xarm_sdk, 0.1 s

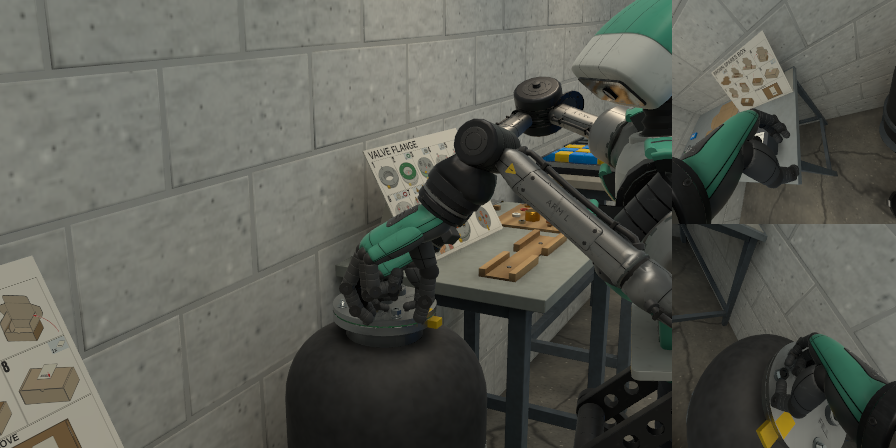R 473 -83 33, 0 1 -100, 94 34 0, 13, tips 17 27 106, 17 66 107, 6 43 74, -10 40 66, -21 39 59. L 339 400 231, 0 -1 -100, -99 -17 1, 44, tips 15 -17 125, 24 -76 125, 6 -77 125, -10 -40 66, -22 -39 60. Base. Camera 100 1230 567, 34 -91 -26, -94 -34 -3
right.set_servo_cartesian([473.5, -83.3, 33.3, -180.0, -0.7, 109.9])
right.set_gripper_position(111)
right.move_thumb(17.5, 27.4, 106.1)
right.move_index(17.3, 66.5, 107.4)
right.move_middle(6.4, 43.5, 74.0)
right.move_ring(-10.0, 40.2, 65.8)
right.move_little(-21.0, 39.1, 59.4)
left.set_servo_cartesian([338.9, 399.6, 231.3, 179.7, -0.4, -80.2])
left.set_gripper_position(391)
left.move_thumb(15.1, -17.2, 124.5)
left.move_index(23.8, -76.1, 125.4)
left.move_middle(6.4, -76.7, 125.4)
left.move_ring(-9.6, -40.4, 66.4)
left.move_little(-21.7, -39.5, 59.6)
base.move(0.0, 0.0, 0.0)

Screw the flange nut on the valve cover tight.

right.set_servo_cartesian([474.0, -84.0, 32.9, -180.0, -0.7, 110.0])
right.set_gripper_position(73)
right.move_thumb(17.5, 32.4, 106.1)
right.move_index(17.3, 61.5, 107.4)
right.move_middle(6.4, 43.5, 74.2)
right.move_ring(-10.0, 40.2, 65.3)
right.move_little(-20.7, 38.9, 59.5)
left.set_servo_cartesian([339.1, 399.3, 231.3, 179.7, -0.4, -80.2])
left.move_thumb(15.1, -17.3, 124.5)
left.move_ring(-9.6, -40.4, 66.5)
left.move_little(-21.3, -39.5, 58.9)
base.move(0.0, 0.2, 0.0)
